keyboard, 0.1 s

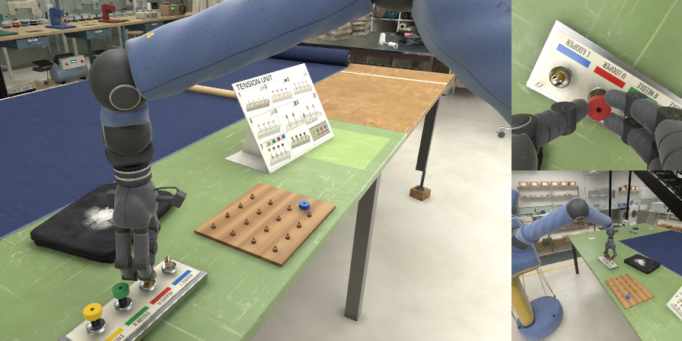R -206 491 624, 0 100 0, -7 0 -100, 17, tips 0 -20 176, 15 18 178, -15 19 178. Base. Camera 1422, 0 43 90, 100 0 0

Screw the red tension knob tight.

> e11 x15
